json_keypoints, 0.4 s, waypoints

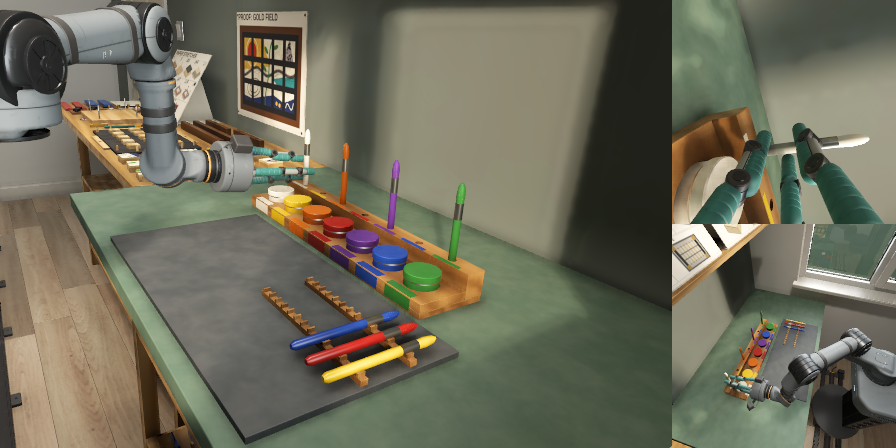R 748 205 884, 99 -1 -11, 10 50 86, 30. Base. Camera 183 -732 1158, 54 77 -34, 83 -56 5
{"arm": {"points": [628.4, 207.1, 897.9, 745.0, 193.0, 862.8, 750.2, 218.0, 905.9]}, "base": [0.0, 0.0, 0.000]}

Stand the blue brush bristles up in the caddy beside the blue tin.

{"arm": {"points": [592.9, 197.8, 909.2, 707.0, 185.0, 866.3, 714.7, 211.3, 908.1]}}
